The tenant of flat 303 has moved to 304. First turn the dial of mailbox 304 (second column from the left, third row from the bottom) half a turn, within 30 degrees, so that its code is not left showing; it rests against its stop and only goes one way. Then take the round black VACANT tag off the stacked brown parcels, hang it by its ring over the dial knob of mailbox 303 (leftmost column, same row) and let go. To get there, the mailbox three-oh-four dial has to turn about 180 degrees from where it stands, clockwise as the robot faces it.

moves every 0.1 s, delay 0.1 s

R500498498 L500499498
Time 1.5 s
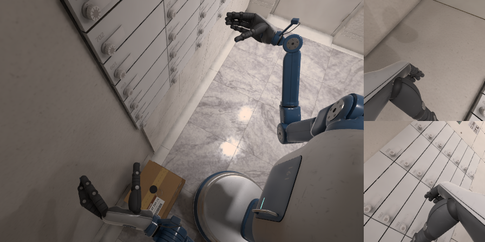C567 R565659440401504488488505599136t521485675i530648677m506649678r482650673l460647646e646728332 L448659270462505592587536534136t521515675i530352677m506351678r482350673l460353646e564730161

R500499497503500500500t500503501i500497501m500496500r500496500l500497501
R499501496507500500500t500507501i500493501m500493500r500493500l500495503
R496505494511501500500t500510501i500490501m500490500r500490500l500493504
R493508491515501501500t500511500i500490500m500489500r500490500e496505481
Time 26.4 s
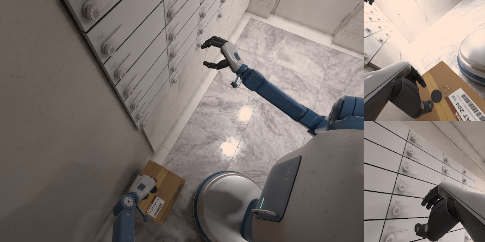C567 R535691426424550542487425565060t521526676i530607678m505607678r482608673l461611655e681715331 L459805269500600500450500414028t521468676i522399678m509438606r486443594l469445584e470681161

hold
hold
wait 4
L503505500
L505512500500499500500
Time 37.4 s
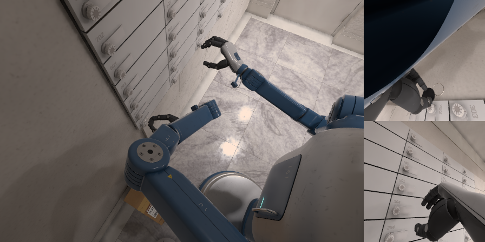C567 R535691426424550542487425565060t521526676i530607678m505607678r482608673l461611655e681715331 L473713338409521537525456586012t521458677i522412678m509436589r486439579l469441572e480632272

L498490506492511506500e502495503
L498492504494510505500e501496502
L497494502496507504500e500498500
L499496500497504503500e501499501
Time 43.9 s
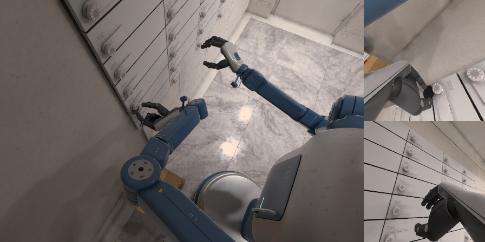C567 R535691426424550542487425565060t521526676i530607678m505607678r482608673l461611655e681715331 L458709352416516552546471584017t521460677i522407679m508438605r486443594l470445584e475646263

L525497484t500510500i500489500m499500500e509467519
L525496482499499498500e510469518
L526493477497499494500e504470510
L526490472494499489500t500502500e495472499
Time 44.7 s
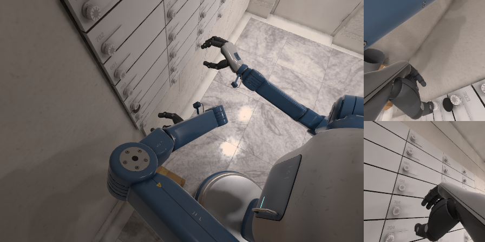C567 R535691425424550542487425565060t521526676i530607678m505607678r482608673l461611655e681715331 L478704333423541549540472587034t521472677i523395679m507438605r486443594l470445584e473622266

L506491478493499486500
L504493481494499489500i498500500m501500500e488490485
L503495486495500492500e494486491
L503497490496500494500e498484497
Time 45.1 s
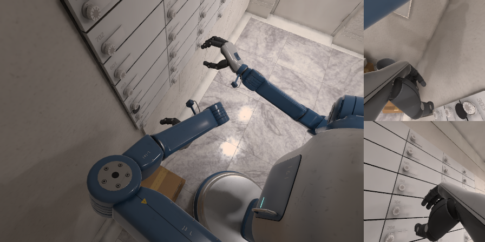C567 R535691426424550542487425565060t521526676i530607678m505607678r482608673l461611655e681715331 L481702323432560543535474590034t521472677i522395679m508438605r486443594l470445584e466616257

Re498501502 Li500501499
hold
L500500498
hold
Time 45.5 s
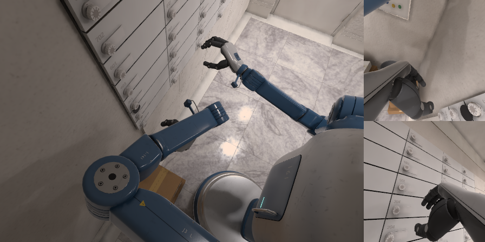C567 R536691426424550542487425565060t521526676i530607678m505607678r482608673l461611655e681715331 L482702322435563542534475591033t521472677i522396678m508438605r486443594l470445584e465613255

hold
hold
L501499498
hold
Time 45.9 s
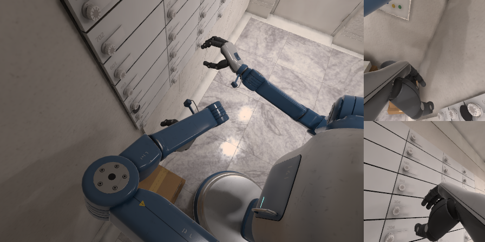C567 R535691426424550542487425565060t521526676i530607678m505607678r482608673l461611655e681715331 L482702322435563541534475591033t521472677i522396678m508438605r486443594l470445584e465613255

L500499498
hold
hold
hold
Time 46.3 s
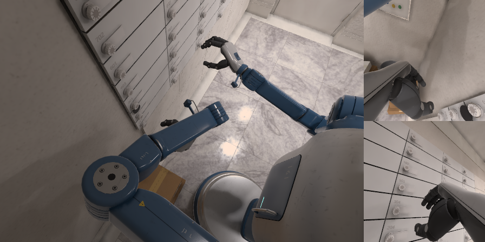C567 R535691426424550542487425565060t521526676i530607678m505607678r482608673l461611655e681715331 L482702322435563541534475591033t521472677i522396678m508438605r486443594l470445584e465613255

hold
hold
hold
hold
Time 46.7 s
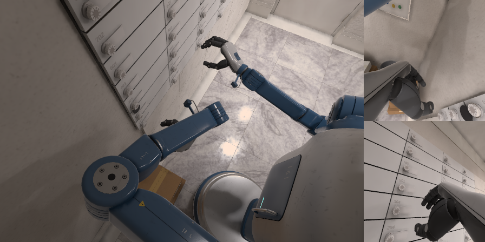C567 R535691426424550542487425565060t521526676i530607678m505607678r482608673l461611655e681715331 L482702321435563541534475591033t521472677i522396678m508438605r486443594l470445584e465613255

done
